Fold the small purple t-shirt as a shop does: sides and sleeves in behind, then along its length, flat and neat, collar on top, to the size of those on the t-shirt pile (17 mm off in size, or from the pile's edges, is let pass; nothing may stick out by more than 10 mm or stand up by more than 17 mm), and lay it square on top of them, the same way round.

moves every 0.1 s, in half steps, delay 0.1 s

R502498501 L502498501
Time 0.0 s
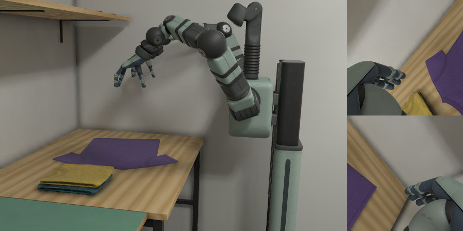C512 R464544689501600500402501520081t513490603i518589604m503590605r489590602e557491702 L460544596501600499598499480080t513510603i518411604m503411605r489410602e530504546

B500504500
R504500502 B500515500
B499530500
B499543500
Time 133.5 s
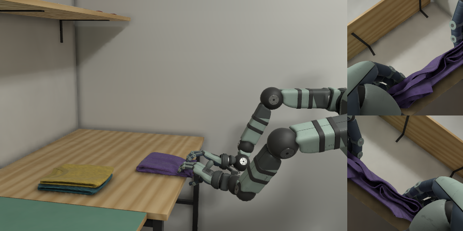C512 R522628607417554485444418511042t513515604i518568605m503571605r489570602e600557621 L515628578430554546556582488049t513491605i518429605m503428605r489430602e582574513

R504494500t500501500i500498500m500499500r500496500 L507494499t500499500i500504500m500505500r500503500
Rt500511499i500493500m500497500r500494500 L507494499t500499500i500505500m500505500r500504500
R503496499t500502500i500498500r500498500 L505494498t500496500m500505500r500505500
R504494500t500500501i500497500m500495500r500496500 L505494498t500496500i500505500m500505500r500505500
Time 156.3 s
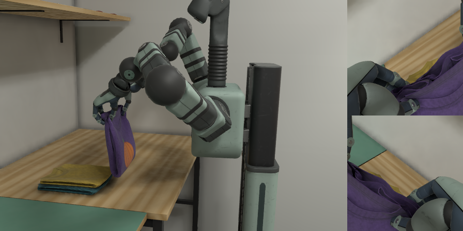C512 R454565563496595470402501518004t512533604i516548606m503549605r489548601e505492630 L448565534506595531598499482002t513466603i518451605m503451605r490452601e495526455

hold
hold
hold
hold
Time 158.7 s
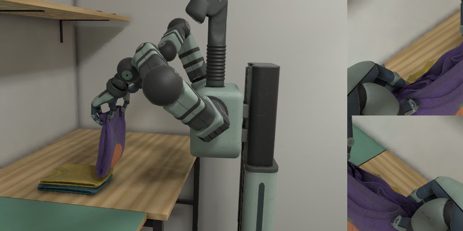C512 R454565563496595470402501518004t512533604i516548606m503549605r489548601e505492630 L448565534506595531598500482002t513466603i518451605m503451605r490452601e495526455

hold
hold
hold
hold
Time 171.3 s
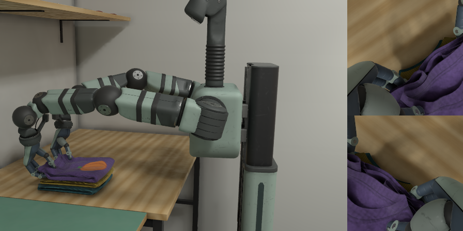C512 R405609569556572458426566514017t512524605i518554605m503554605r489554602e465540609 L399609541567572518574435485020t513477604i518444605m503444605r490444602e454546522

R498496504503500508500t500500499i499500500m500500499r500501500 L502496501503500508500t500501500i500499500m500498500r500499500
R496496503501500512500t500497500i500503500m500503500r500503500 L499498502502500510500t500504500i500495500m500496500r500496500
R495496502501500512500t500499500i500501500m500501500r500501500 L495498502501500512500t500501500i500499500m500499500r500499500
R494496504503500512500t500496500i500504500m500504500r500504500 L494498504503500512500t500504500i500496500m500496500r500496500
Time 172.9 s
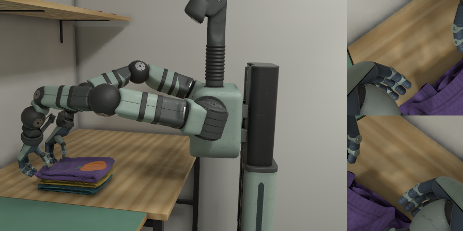C512 R397609571528588463409537518041t513513605i518567606m503567605r489567602e466533616 L391610542540588524591463482046t512490604i518431605m504431605r490431602e456543501

hold
hold
L502500501
hold
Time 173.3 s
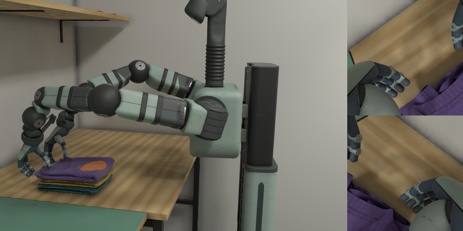C512 R397609571528589463408536518054t512506605i518572606m503572605r489573602e466533616 L391609542539589524592464482053t512493604i518428605m503427605r490427602e456543500

hold
R504486500501500503500 L506484501499500502500e499502502
R506472501e503492504 L509470500501500503500
R511466501500500504500 L512466499502500505500
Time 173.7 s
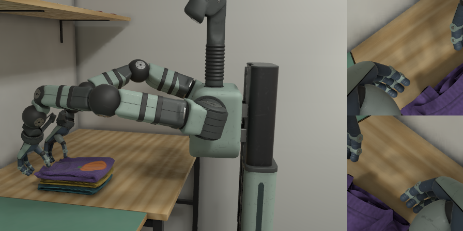C512 R397607571527589463408535518054t512506605i518572606m503572605r489573602e467531617 L391607542538589524592465482053t512493604i518428605m503427605r490427602e456542499

R513466500501500507500 L512466499501500507500
R513466500501500507500 L514466498501500507500
R516468499501500507500 L519468498501500507500
R521468497503500508500 L523468498501500507500
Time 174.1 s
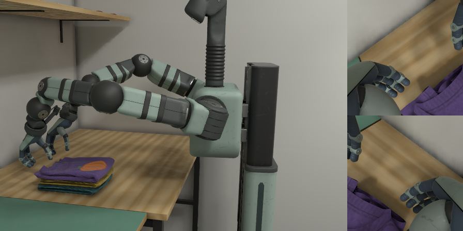C512 R399600571522591464406530518054t512506605i518572606m503572605r489573602e469525620 L393600542534591525594470482053t512493604i518428605m503427605r490427602e459538493

R529466496502500510500 L529466496501500507500
R540466495502500510500 L541464493502500510500
R550466493501500512500 L551466491503500512500
R557468492503500512500 L557468492503500512500
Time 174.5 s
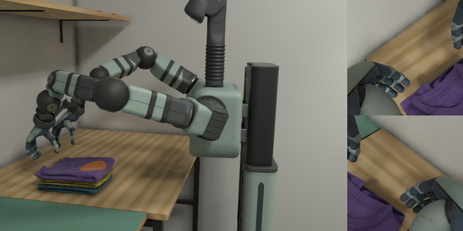C512 R406593570515593465404522519054t512506605i518572606m503572605r489573602e474517624 L401593540527593526596478481053t512493604i518428605m503427605r490427602e464536481

R562470492503500512500 L560472491503500512500
R562476492502500510500 L562476492502500510500
R560480491502500510500 L562482492502500510500
R563484490502500510500 L563484490502500510500e533510456
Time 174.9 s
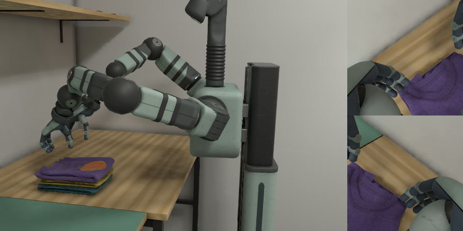C512 R419588568507594467403514519054t512506605i518572606m503572605r489573602e481509627 L413588539518594528597487481053t512493604i518428605m503427605r490427602e472535470

R565484490502500510500 L565486490502500510500
R567486490502500510500 L568486489502502510500
R566490492502500510500e520480496 L567488490503502508500
R542494496 L543494494500500504500
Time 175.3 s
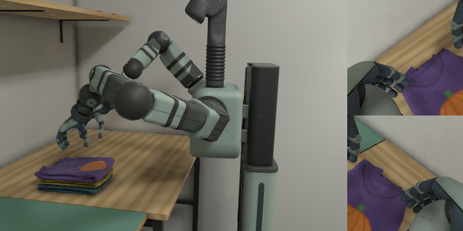C512 R434585565499595469402505519054t512506605i518572606m503572605r489573602e487503627 L428585536511595530598495481053t512493604i518428605m503427605r490427602e480537461

R516498499
hold
hold
L504498502
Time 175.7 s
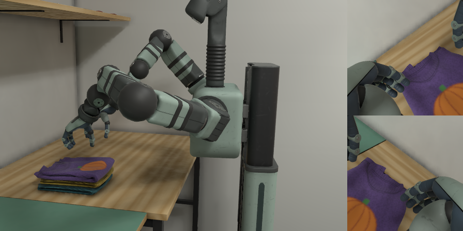C512 R434585565499595469402506519054t512506605i518572606m503572605r489573602e487503627 L428585536511595529598495481053t512493604i518428605m503427605r490427602e481536460

hold
hold
R502498501
hold
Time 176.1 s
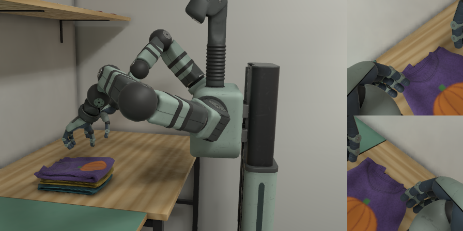C512 R434585565499595469402505519054t512506605i518572606m503572605r489573602e487503627 L429585536511595529598495481053t512493604i518428605m503427605r490427602e481536460

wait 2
Lt504499501i500497500
Lt527484499i501487498m500491501r500496500
Lt544464489i503467489m500472498r499487499
Lt543445473i504461482m500454488r497468493
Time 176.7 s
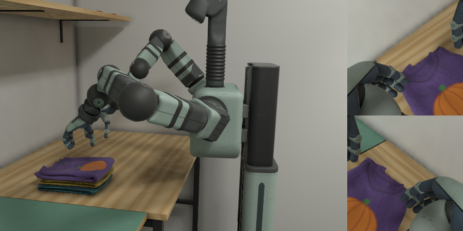C512 R434585565499595469402505519054t512506605i518572606m503572605r489573602e487503626 L428585536511595529598495481053t537481604i519414603m503417607r489423602e481536460

Lt517438462i503470483m501459484r496462486
Lt492449466i502485489m501475485r497470485
Lt485469479i501494495m501490492
Lt490488492i501496496m500494494r499492493
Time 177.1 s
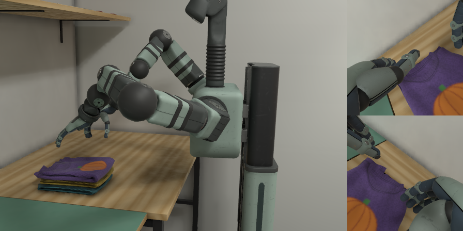C512 R434585565499595469402505519054t512506605i518572606m503572605r489573602e487503626 L428585536511595529598495481027t556420567i522384587m504377591r486386589e481536460

Lt494496499m500496496r499494494
Rt504502500i500503500m500501500 Lt497499500i500499498m500496496
Rt525515499i501515497m500510501r500504500 Li500499499m500498498
Rt543536489i502527492m500524501r499513499 Li500498498r500499499
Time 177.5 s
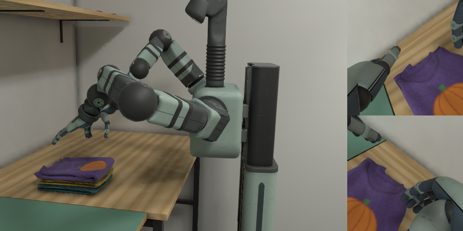C512 R434585565499595469402505519054t515507605i518574606m503573605r489573602e487503626 L428585536511595529598495481024t547413563i522382584m504372586r485379582e481536460

Rt543554474i504537483m500541492r498532493
Rt519562462i503529484m501541484r497538486
Rt494552466i502518487m501531481r497530485
Rt486531479i501508493
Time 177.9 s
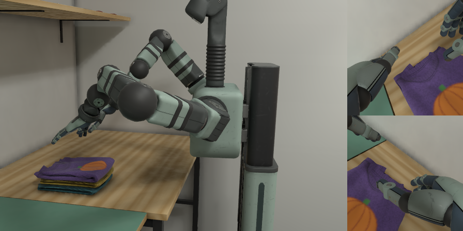C512 R434585565499595469402505519031t560574570i522614588m504621593r486612591e487503626 L428585536511595529598495481025t547413562i522379582m504371586r485378582e481536460

Rt488514491i501506494m500508493r499508493
Rt493504499i501505495r500506494
R504500502499498502500 L502500501502504501500
R507502504500492504500m500501499 L504502497503508504500
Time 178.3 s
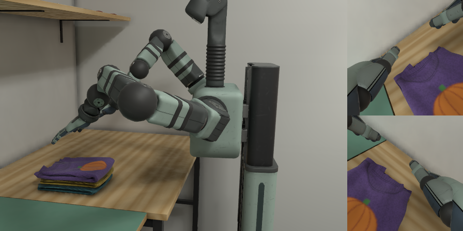C512 R434585565499595469402505519025t548587562i522620582m504629586r485620583e487503627 L428585536511595529598495481025t547413562i522379582m504371586r485378582e481537460

R508506506499486506500m500501498r500501499 L505506494504512506500
R508506506500482509500 L507506495503516508500
R507508508499480511500 L505508494503520508500
R507510508499480511500m500501498 L505508494505520509500
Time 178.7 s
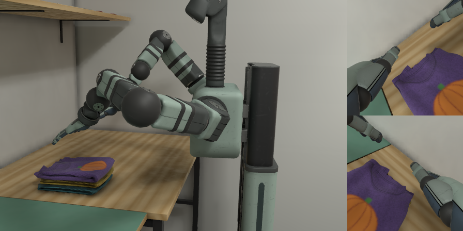C512 R435586565497595468400500508025t547587563i523621581m504628587r485622582e487504631 L429586534509595530596500471025t547413562i522379582m504371586r485378582e485541456

R507510508497478510500m500501499 L506510492505522509500
R510510507499476511500m500502498 L508510493504524511500
R509510509499476511500m500502497 L506510492505524512500
R510512507498474513500m500502497 L507510490505524512500
